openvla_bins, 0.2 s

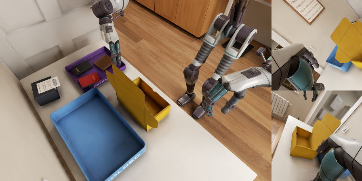R -107 -185 978, 8 78 62, 21 59 -78, 106, tips 21 -5 154, 30 121 155, 6 121 154. L 264 58 584, -28 79 55, 93 8 36, 50, tips 22 -23 153, 30 -92 155, 6 -93 154. Base. Camera 834, -4 -59 -81

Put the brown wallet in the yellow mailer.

103 109 147 133 81 116 226 128 128 128 128 128 128 128 128 128 130 127 135 136 131 126 109 128 128 128 128 128 128 128 128 128 128 128 128
